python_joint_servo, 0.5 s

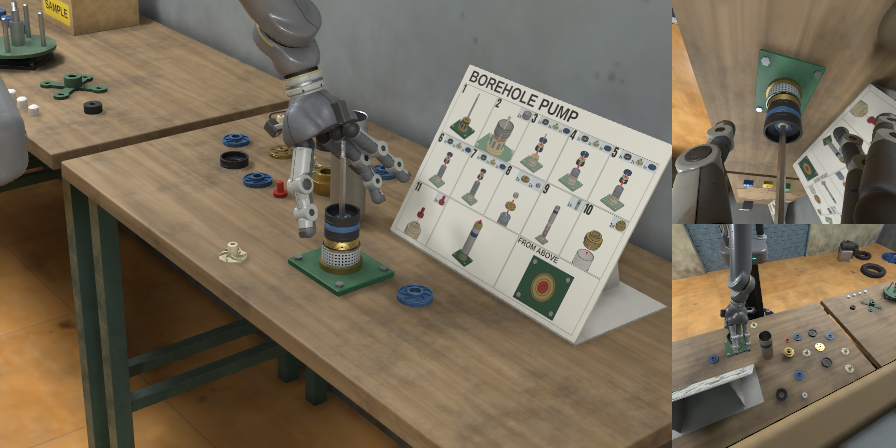R joints -24 43 -24 110 -25 26 -7, 613 -60 111, 17 -37 -91, 91 42 0, 138, tips 0 -80 179, 30 119 162, 0 81 181, -30 119 162. Torso joints 794. Base. Camera -6 -1420 806, 37 82 -44, 92 -40 2
arm.servo_j([-0.427, 0.757, -0.414, 1.927, -0.443, 0.454, -0.119])
arm.gripper.move(0.138)
arm.move_thumb(0.000, -0.080, 0.179)
arm.move_index(0.030, 0.119, 0.162)
arm.move_middle(0.000, 0.081, 0.181)
arm.move_ring(-0.030, 0.119, 0.162)
torso.move(0.794)
base.move(0.000, 0.000, 0.000)

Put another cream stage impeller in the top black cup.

arm.servo_j([-0.438, 0.737, -0.420, 1.941, -0.447, 0.462, -0.119])
arm.gripper.move(0.142)
arm.move_thumb(0.000, -0.082, 0.176)
arm.move_index(0.030, 0.125, 0.157)
arm.move_middle(0.000, 0.080, 0.178)
arm.move_ring(-0.030, 0.124, 0.157)
